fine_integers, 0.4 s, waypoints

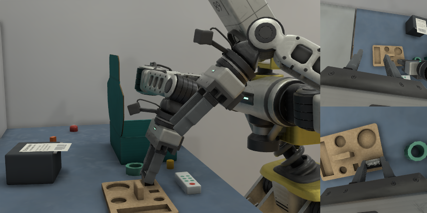R 428 130 35, 36 -6 -93, -8 -100 3, 37. L 428 326 192, 68 -18 -71, -26 -97 0, 57. Base. Camera 674 945 329, -32 -94 -16, -95 32 0
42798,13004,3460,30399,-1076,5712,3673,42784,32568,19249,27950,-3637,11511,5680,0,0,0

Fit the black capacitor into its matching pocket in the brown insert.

42620,12907,3240,30562,-1190,6471,0,42783,32574,19246,27954,-3633,11510,5680,-5,2,0
